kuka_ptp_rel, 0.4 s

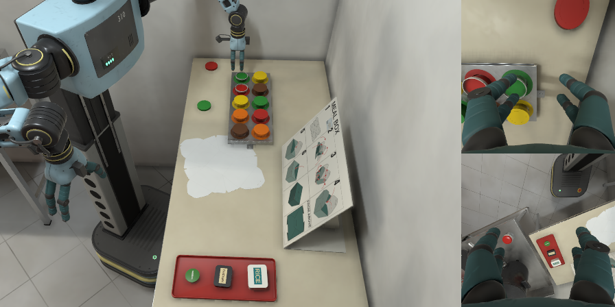R joints 85 114 -72 139 101 -97 -64, 269 -392 373, 0 0 -100, 0 100 0, 112, tips 19 -66 131, 19 66 131, -19 66 131, -19 -66 131. L joints 31 99 -89 92 100 -33 -78, 227 575 75, 1 0 -100, -40 92 0, 64, tips 19 40 131, 19 -40 131, -19 -40 132, -19 40 131. Torso joints 896. Base. Camera 814 -712 1134, -28 58 -76, 90 44 0

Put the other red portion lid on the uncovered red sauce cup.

L: PTP_REL {A1 1.31, A2 6.37, A3 -13.08, A4 5.18, A5 6.07, A6 10.97, A7 -9.25}
L: GRIP(64.2)
